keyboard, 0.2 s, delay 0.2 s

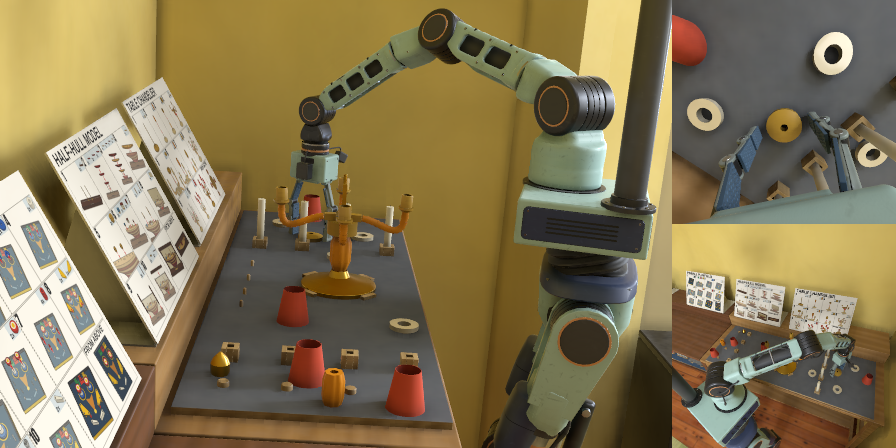R -23 583 2135, 0 100 0, 85 0 -53, 81. Base. Camera 1418, 2 26 97, 100 -6 0

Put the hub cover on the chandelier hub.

> x33
